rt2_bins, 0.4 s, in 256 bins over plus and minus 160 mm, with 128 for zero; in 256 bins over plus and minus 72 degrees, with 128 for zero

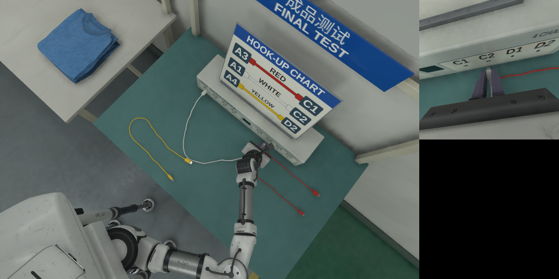R 870 68 49, 63 21 -75, 34 -94 1, 11. Base. Camera 561 1 1141, 11 19 -98, 87 -50 0

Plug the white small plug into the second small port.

0 130 128 128 128 128 128 255 128 128 128
